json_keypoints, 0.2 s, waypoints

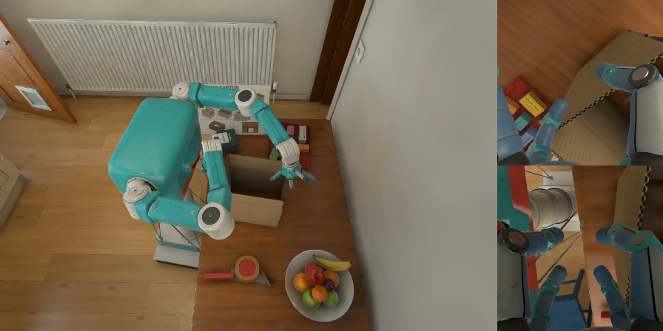R 220 -9 1076, -17 22 -96, 68 -68 -28, 45, tips 0 -29 123, 29 0 123, 0 29 124, -29 0 123. L 581 -8 1072, 23 0 -97, 0 -100 0, 41, tips 0 27 123, 96 0 108, 0 -27 123, -93 0 112. Base. Camera 491 -665 2129, -9 55 -83, 98 17 1
{"right": {"points": [240.5, -35.6, 1191.4, 198.1, 12.9, 1085.0, 242.4, -31.1, 1067.1], "thumb": [0.0, -29.1, 122.8], "index": [28.6, 0.0, 123.5], "middle": [0.0, 29.2, 123.5], "ring": [-28.7, 0.0, 123.0]}, "left": {"points": [553.0, -8.4, 1188.7, 580.6, -39.1, 1071.9, 580.7, 22.3, 1071.9], "thumb": [0.0, 27.4, 123.3], "index": [96.2, 0.0, 108.5], "middle": [0.0, -27.4, 123.4], "ring": [-92.8, 0.0, 111.6]}, "base": [0.0, 0.0, 0.000]}

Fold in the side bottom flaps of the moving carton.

{"right": {"points": [259.9, -36.3, 1150.7, 218.6, 13.4, 1044.7, 262.1, -29.7, 1026.7], "thumb": [0.0, -28.6, 122.6], "index": [28.5, 0.0, 123.5], "middle": [0.0, 28.9, 123.4], "ring": [-29.1, 0.0, 123.7]}, "left": {"points": [538.7, -5.3, 1152.1, 565.8, -37.7, 1035.6, 565.6, 24.0, 1034.7], "thumb": [0.0, 27.6, 123.4], "index": [96.2, 0.0, 108.0], "middle": [0.0, -27.5, 123.1], "ring": [-95.4, 0.0, 109.0]}, "base": [0.2, 0.0, 0.000]}
